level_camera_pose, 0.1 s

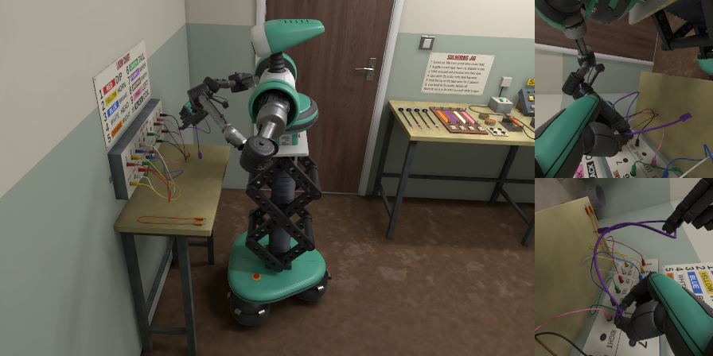R -337 745 1627, -62 79 -4, -3 -7 -100, 0, tips 15 38 124, 16 58 125, 7 44 63, -10 42 56, -22 41 51. L -268 659 1478, -55 80 23, -47 -6 -88, 0, tips 10 -48 122, 20 -46 124, 7 -45 63, -10 -43 56, -22 -42 51. Base. Camera 1768, 2 52 85, 100 -4 0
R416686657438579496497493400000t500500500i500500500m500500500r500500500l500500500 L433665619445580523453494412000t500500500i500500500m500500500r500500500l500500500 B500500500

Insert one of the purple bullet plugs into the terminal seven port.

R407687656427569500497497400000t504525489i505475488 Lt507489495i500512494
